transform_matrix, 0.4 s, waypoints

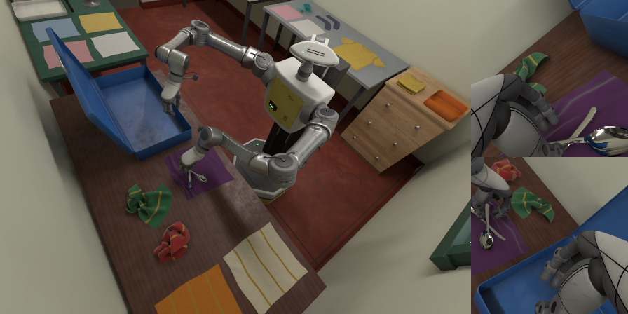R 620 -259 972, -8 -3 -100, 90 42 -9, 26, tips 15 29 134, 26 72 135, 7 72 135, -10 43 72. L 688 -9 834, 0 0 -100, -100 4 0, 25, tips 15 -30 134, 26 -71 135, 7 -71 135, -11 -43 71. Base. Camera 905 474 1776, -40 -36 -84, -81 58 14
right matrix: -0.423 0.902 -0.081 0.620 0.906 0.422 -0.031 -0.259 0.006 -0.086 -0.996 0.972; gripper: 0.026; thumb: 0.015 0.029 0.134; index: 0.026 0.072 0.135; middle: 0.007 0.072 0.135; ring: -0.010 0.043 0.072
left matrix: -0.038 -0.999 0.000 0.688 -0.999 0.038 -0.002 -0.009 0.002 0.000 -1.000 0.834; gripper: 0.025; thumb: 0.015 -0.030 0.134; index: 0.026 -0.071 0.135; middle: 0.007 -0.071 0.135; ring: -0.011 -0.043 0.071
base: 0.000 0.000 0.000

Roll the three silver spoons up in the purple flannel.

right matrix: -0.414 0.906 -0.083 0.620 0.910 0.413 -0.031 -0.259 0.006 -0.088 -0.996 0.973; thumb: 0.015 0.030 0.134; index: 0.026 0.071 0.135; middle: 0.007 0.071 0.135; ring: -0.010 0.044 0.071
left matrix: -0.034 -0.999 -0.001 0.687 -0.999 0.034 0.000 -0.006 0.000 0.001 -1.000 0.838; gripper: 0.034; thumb: 0.015 -0.026 0.134; index: 0.026 -0.076 0.135; middle: 0.007 -0.076 0.135
